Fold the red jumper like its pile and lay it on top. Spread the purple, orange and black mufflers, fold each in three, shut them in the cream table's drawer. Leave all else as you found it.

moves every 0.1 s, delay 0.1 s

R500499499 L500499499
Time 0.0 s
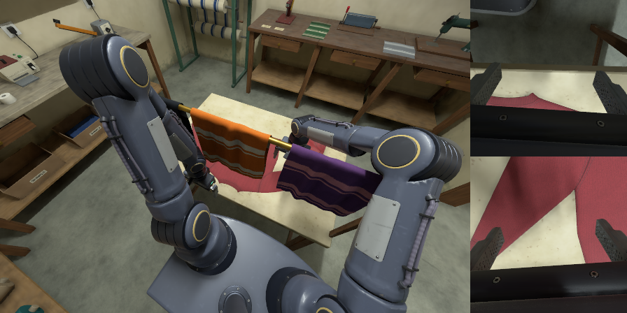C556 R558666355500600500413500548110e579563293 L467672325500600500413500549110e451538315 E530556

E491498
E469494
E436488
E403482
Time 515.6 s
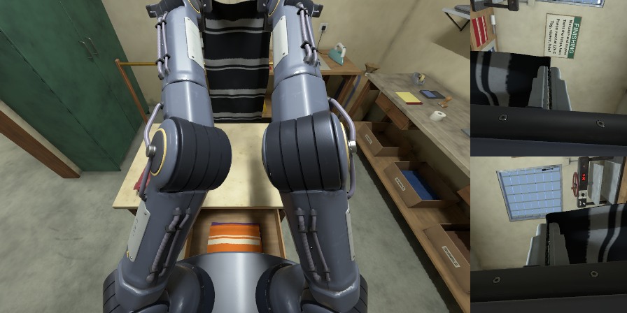C550 R522525424492503600500600497002e523542289 L474525423505503600500400503002e485546290 E500550

R500529524 L500530524499500500500
R500531525498500500500e501515525 L500531525499500500500
R500531524e501516526 L500531524498500500500
R499531524499499500500e502517525 L500532524
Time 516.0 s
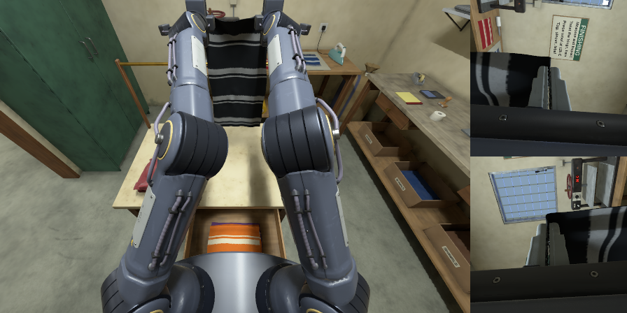C550 R522538435492505600500600495002e524547299 L474538434505505600500400505002e483551300 E500550

R500531522499499500500e503518524 L500531522499501500500
R500532522498500500500e504519524 L500532522499500500500
R500533521e504519523 L500533521498500500500
R500534519498500500500e504519522 L500534519
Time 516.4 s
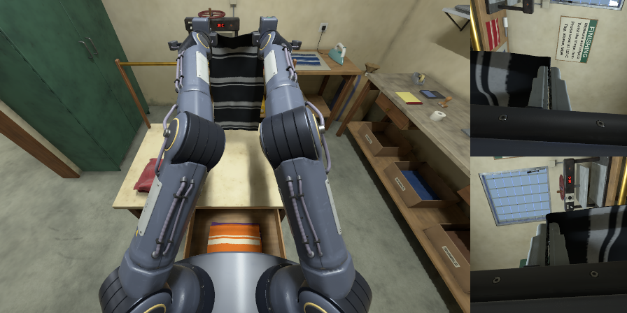C550 R522552445492507599500600493002e525555308 L474552445505507600500400507002e481559308 E500550

R500535517498500500500e504519520 L500534516498500500500
R499534514498500500500e504519518 L500535514498500500500
R500537513497500500500e503519517 L499537513497500500500
R500537511497500500500e502519516 L499537511497500500500
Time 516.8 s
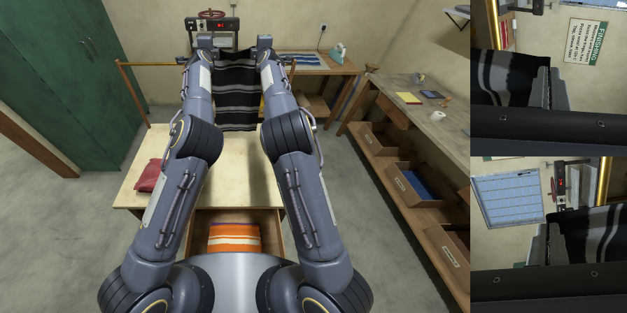C550 R522568452492511599500599489002e526562315 L474568452505511599500401511002e480565315 E500550

R501530508497500500500 L500530508497501500500
R500520504 L500520504498501500500
R500510500 L500510500
hold
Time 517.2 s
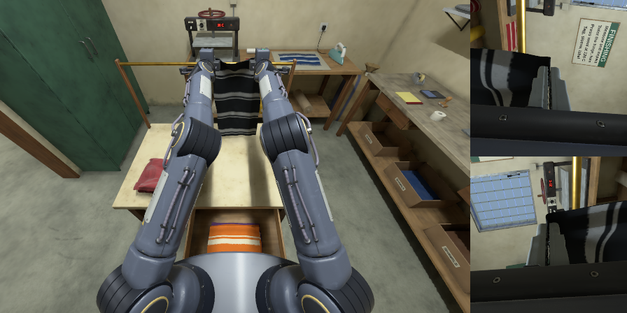C550 R522577455492513599500599487002e527566318 L474577455506514599500401514002e478569318 E500550

hold
hold
hold
hold
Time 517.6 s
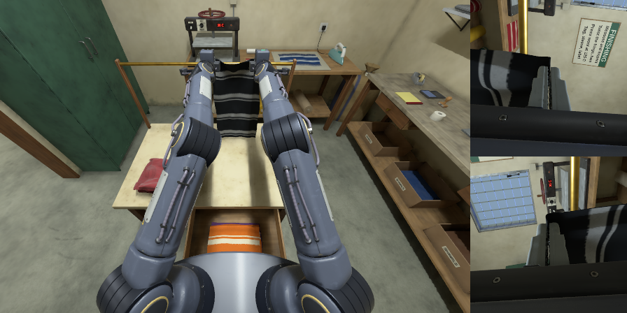C550 R522577455492513599500599486002e527565318 L474577455506514599500401514002e478569318 E500550

hold
R500500497 L499500497
hold
hold
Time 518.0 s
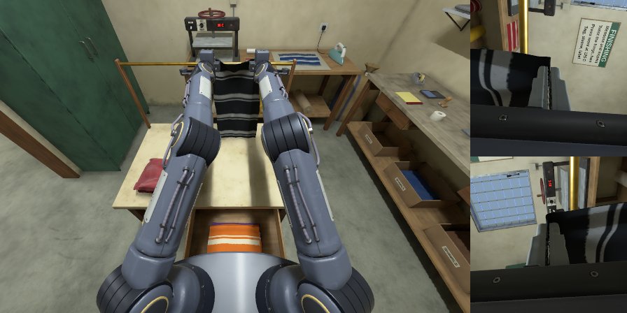C550 R522578455492513599500599486002e528565318 L474578455506514599500401514002e478569318 E500550

L500499497
hold
hold
L499500498
hold
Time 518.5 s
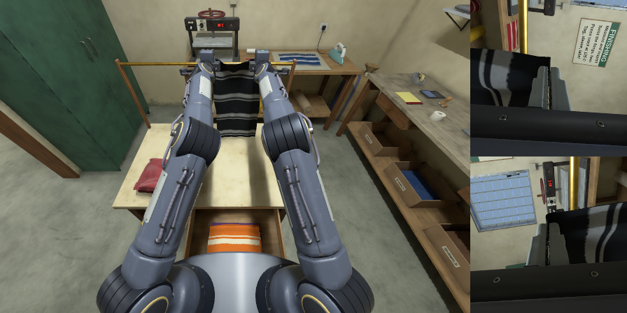C550 R522578455492513599500599486002e528565318 L474577454506514599500401514002e478569318 E500550

hold
hold
hold
hold
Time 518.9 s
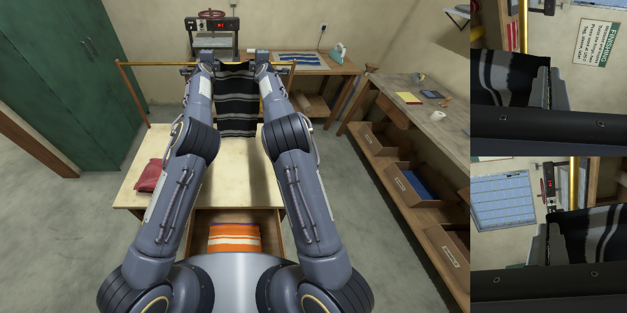C550 R522578455492513599500599486002e528565318 L474578455506514599500401514002e478569318 E500550

hold
hold
hold
hold
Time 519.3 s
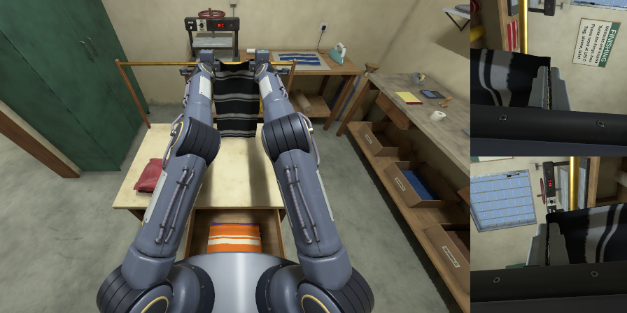C550 R522578455492513599500599486002e528565318 L474578455506514599500401514002e478569318 E500550

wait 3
Le496499501
Le491496501
Le488495501
Le488496501
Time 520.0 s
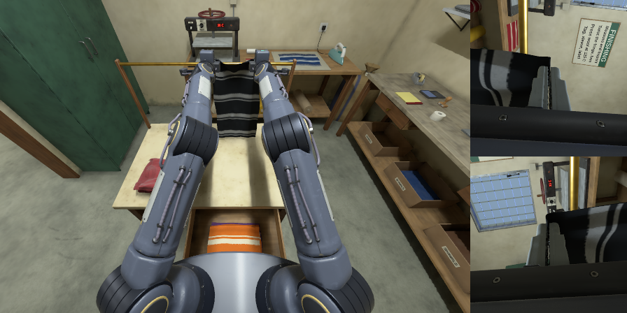C550 R522578455492513599500599486002e528565318 L474578455506514599500401514002e475567318 E500550

L499500497499500500500e490497502
Le492498502
R502500495499500500500 L499500495
R503504487497500500500 L497505488498500500500e489487494
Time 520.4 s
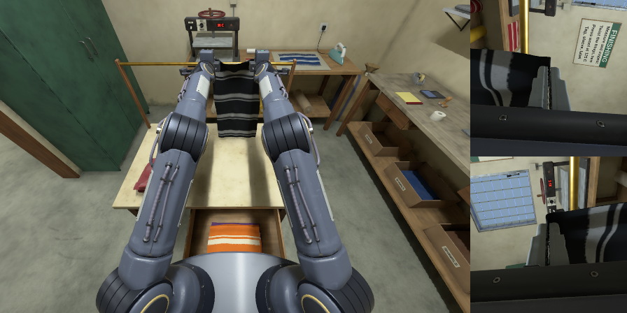C550 R522578455492514599500599486002e528565318 L474578454506514599500401514002e471564317 E500550

R504510478496500500500 L496510478496500500500e486478487
R503515468494500500500 L497515468494500500500
R502521462492500500500 L499520462492500500500
R500524461492500500500 L500524461492500500500
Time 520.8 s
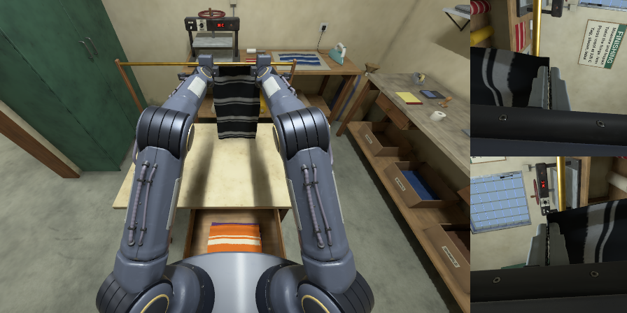C550 R523582447492519598500598481002e533556312 L473582447506519598500402519002e466556311 E500550

R501527462492500500500 L500526462492500500500e491481480
R501528463492500500500 L499529464492500500500e493485483
R500528465493500500500 L499529465493500500500
R500530466493500500500e517490489 L499530465493500500500
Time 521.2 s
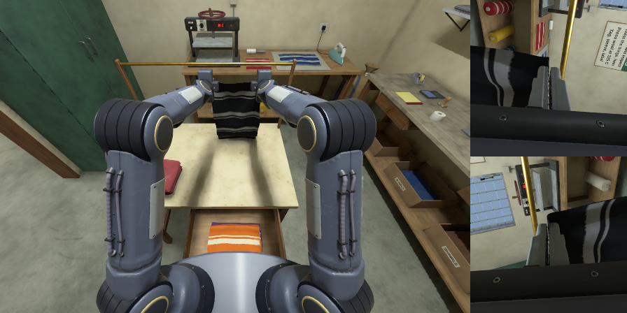C550 R523594430492531595501595469002e543545302 L474594429506531595500405531002e458545301 E500550

R501529467493500500500 L499528467493499500500
R501530466493500500500 L500529467493499500500
R501529467494501500500 L499529468494499500500
R500530468494501500500 L499531467494500500500
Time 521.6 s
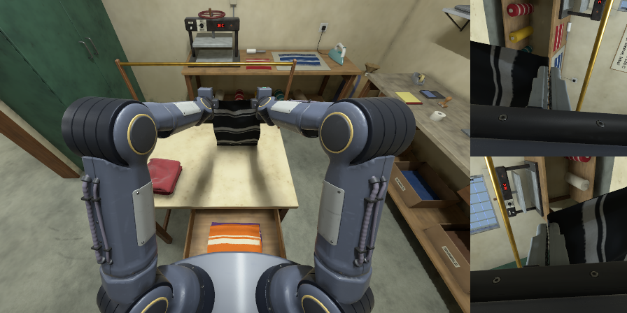C550 R523606416492540591501592460002e549541298 L474606416505540592499408540002e455541296 E500550

R500531467493500500500 L500531467493500500500
R500531468493500500500 L500530468493499501500
R501531468494501500500e506500499 L500530468494499501500
R501531469494501499500e505501501 L500531468494499500500
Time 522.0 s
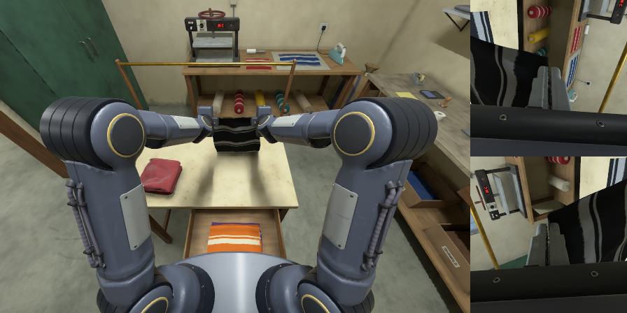C550 R523620403493548587500588452002e552540296 L474620402504548588500412548002e453540294 E500550

R500531468493501499500 L500532468493499500500
R499531468493500500500 L500531469493500500500e496502503
R500532468493500500500 L500532468493500500500e495503505
R501531470494501499500 L499531469494499500500
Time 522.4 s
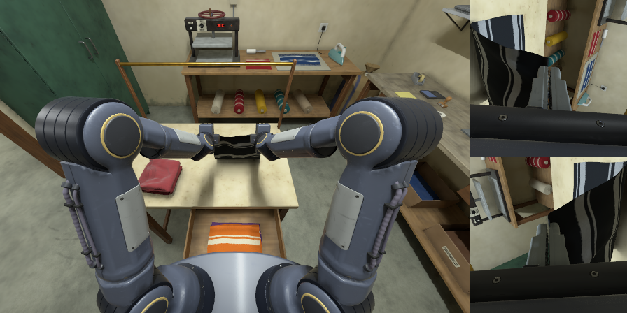C550 R524633389494556583501583444002e553541297 L474633389504556583499417556002e451540295 E500550

R500532469493501499500 L500531469493499501500
R500531469493500500500 L500531470493500501500
R500531469494500500500 L500532469494500500500
R500532469493501500500 L500532469493500500500
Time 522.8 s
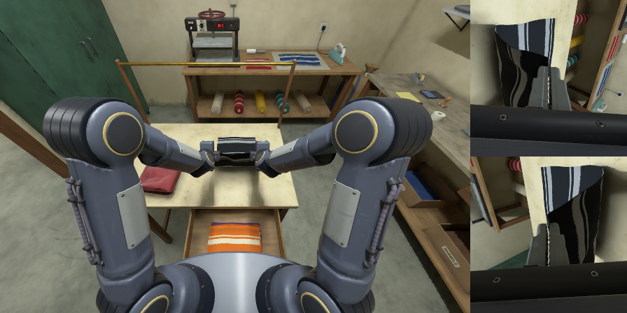C550 R524647376495564577501577436002e552543300 L474647376503564577499423564002e452542298 E500550

R500532470493501499500 L500531470493499501500
R500533469493500499500e497512516 L500532469493499501500
R500532469493500500500 L500533469493500500500
R500532470493501500500 L500533469493500500500e503516519
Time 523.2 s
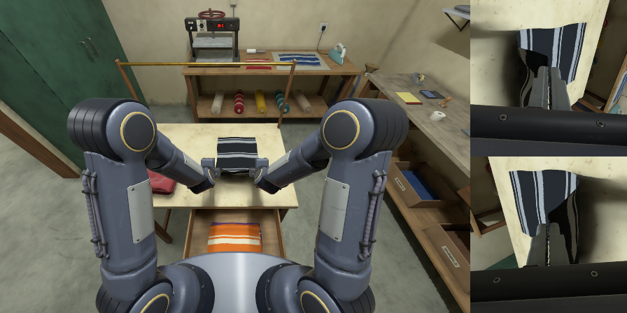C550 R524661364496571571501571429002e550547306 L474661363501571571499429571002e454546304 E500550

R500533470493501499500 L500533469493499500500e505518521
R500534470493500499500 L500533470493499501500e508520521
R500534471492500499500 L500534471492500501500
R500534472492501499500 L501534472492500501500
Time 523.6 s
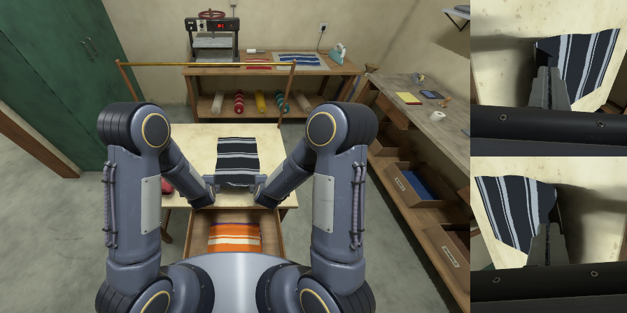C550 R524675351498578563501563422002e546555315 L474675351500578563499437578002e457555313 E500550

R500536472491501499500 L500535473491499501500
R500537474491501500500e494530522 L500536474491499501500
R500534478492500500500e497531520 L500534477492500500500
R500527482495500500500 L500527482495500500500
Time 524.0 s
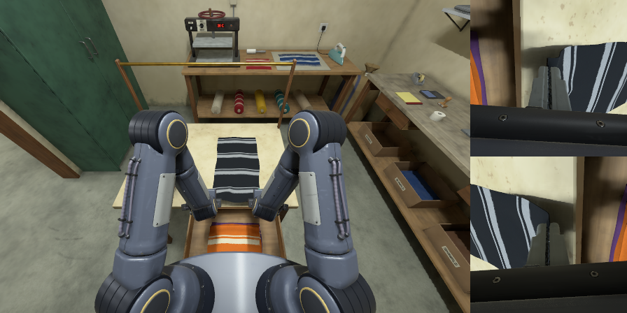C550 R524689342499584554501554416002e543564322 L475689341499584554499446584002e461563319 E500550

R500517487 L499517488498500500500
R500507493499500500500 L500507494
L500502497
hold
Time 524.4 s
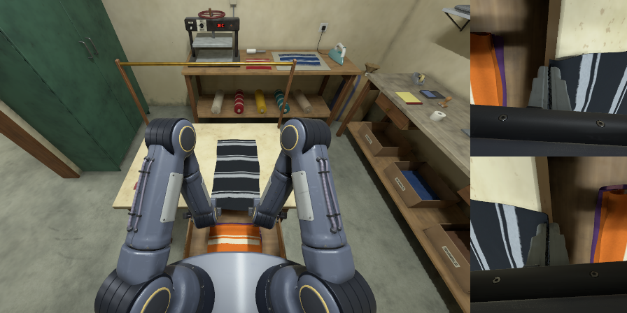C550 R524697336499587550501550413002e542572326 L475697336499587550499450587002e463571324 E500550

hold
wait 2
R500499500 L500500500
L500500501
R500500500
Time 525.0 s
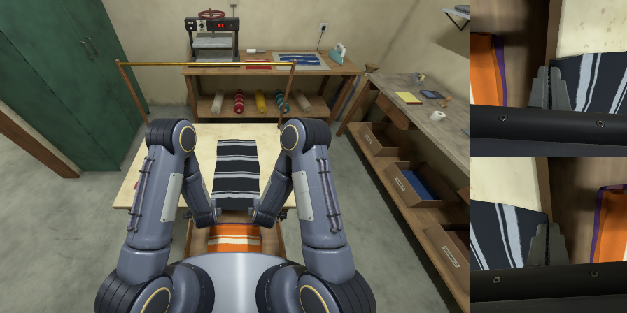C550 R524697336499587550501550413002e542572326 L475697336499587550499450587002e463571324 E500550

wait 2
R500499499
hold
L500499498
R500500498501500500514 L500499497500500500514
R500499497
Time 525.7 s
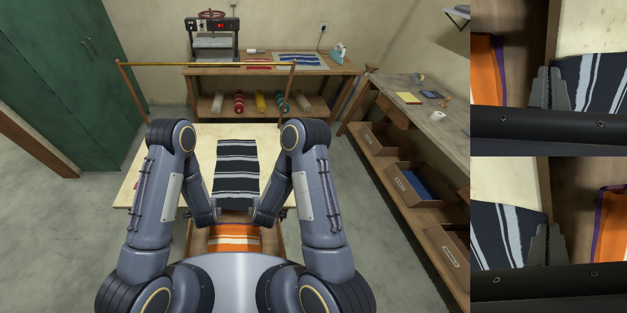C550 R524697336499587550501550413002e541572326 L475697336499587550499450587002e463571324 E500550

R500499497500500500530 L500499498500500500530
R500497498500500500500 L500497498501500500500
R500496497501500500526 L500496497502500500534
R500491495504500500500 L500491495503500500500
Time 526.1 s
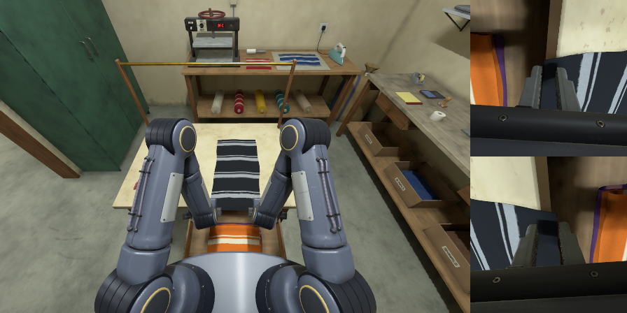C550 R525696336499586551501551414036e541572326 L475696335499586551499449586030e463571324 E500550

R499485494506500500500 L500485494505500500500
R500478498508500500500 L500478498508500500500e499490494
R500474504509500500500 L500474504509500500500e497486492
R500479505507500500500 L500479505507500500500
